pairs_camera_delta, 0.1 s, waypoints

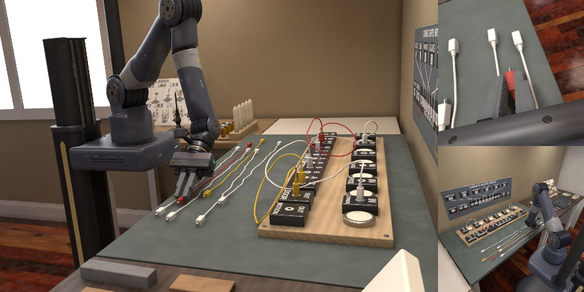R -92 122 1038, -24 76 -60, -93 -2 36, 12. Base. Camera 1187, -7 -97 -22

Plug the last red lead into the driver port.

position x=+1 y=-25 z=-3 rotation rx=+0.0 ry=+0.5 rz=-0.1 grip=-12 | base forward=+1 left=+1 turn_left=+0.0
